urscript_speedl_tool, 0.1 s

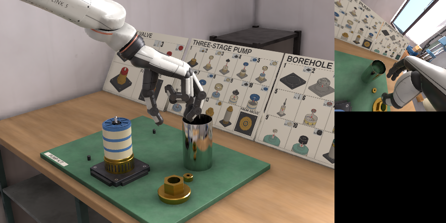R 2 394 991, 9 99 -9, 98 -7 21, 55, tips 21 29 177, 33 104 178, 8 106 178, -14 57 94, -30 55 85. Base. Camera 594, -1 36 93, 100 4 0

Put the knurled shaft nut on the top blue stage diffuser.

speedl(in_tool([-0.028, 0.098, 0.220, 0.31, 0.37, 0.66]), a=5)
rq_move(185)
set_thumb([0.000, 0.033, 0.000])
set_index([0.000, -0.022, 0.000])
set_middle([0.000, -0.040, 0.000])
set_ring([0.000, 0.000, 0.000])
set_little([0.000, 0.000, 0.000])
set_base([0.000, 0.000, 0.00])
